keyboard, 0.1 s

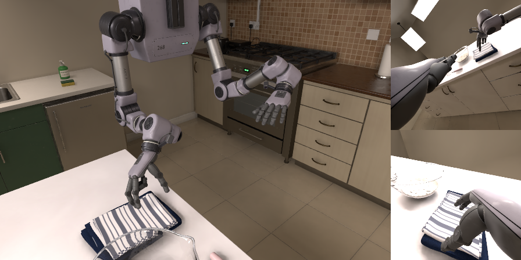R -151 562 662, 31 88 -37, -78 2 -63, 89, tips 15 -5 124, 25 99 125, 5 99 125, -11 40 67, -27 37 60. L 256 456 913, -17 94 -29, 49 34 80, 29, tips 56 -104 74, 30 -143 97, 5 -153 102, -20 -144 97, -44 -119 89. Base. Camera 1551, -1 45 89, 100 3 0

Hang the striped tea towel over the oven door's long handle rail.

R> f10 w1 L> x1
